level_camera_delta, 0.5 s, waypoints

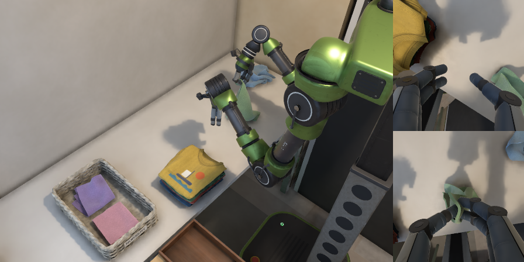R 206 1024 1301, -4 99 9, 74 -3 67, 0, tips 0 -4 141, 12 7 144, -12 7 144. L 93 1056 1105, 0 100 1, 14 -1 99, 37, tips 0 27 146, 12 -27 147, -12 -27 147. Base. Camera 2050, 1 72 70, 100 -1 0

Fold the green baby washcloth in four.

R460550535495504502500t500521487i500481490m500484492 L500500500500500500501t500500500i500500500m500500500 B500500500
